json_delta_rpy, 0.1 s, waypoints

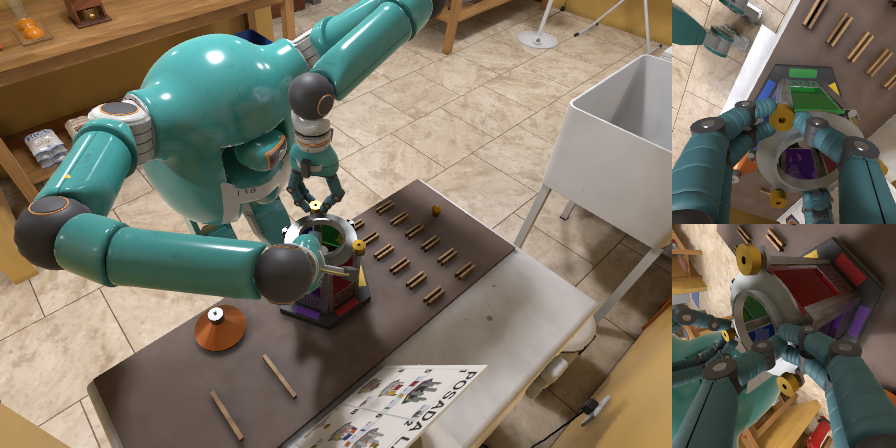R 471 -89 180, -43 52 -73, 48 -56 -68, 0, tips 0 -5 145, 12 3 146, -12 4 145. L 367 -6 183, 0 0 -100, 88 48 0, 14, tips 0 16 146, 12 -15 147, -12 -15 147. Base. Camera 847 -362 777, -51 44 -74, 65 76 0

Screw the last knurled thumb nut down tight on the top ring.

{"right": {"position": {"x": -0.5, "y": -0.4, "z": -4.8}, "rotation": {"roll": -0.4, "pitch": -0.2, "yaw": 0.0}, "thumb": {"thumb_x": 0.0, "thumb_y": 4.0, "thumb_z": -2.7}, "index": {"index_x": 0.0, "index_y": -1.7, "index_z": -0.8}, "middle": {"middle_x": 0.0, "middle_y": -1.6, "middle_z": -0.7}}, "left": {"position": {"x": -0.3, "y": -1.5, "z": 0.0}, "rotation": {"roll": 0.1, "pitch": 0.1, "yaw": -41.3}, "grip": 0.00, "thumb": {"thumb_x": 0.0, "thumb_y": -18.9, "thumb_z": -8.6}, "index": {"index_x": 0.0, "index_y": 15.5, "index_z": -6.0}, "middle": {"middle_x": 0.0, "middle_y": 13.4, "middle_z": -5.4}}, "base": {"forward": -0.2, "left": -0.3, "turn_left": 0.0}}
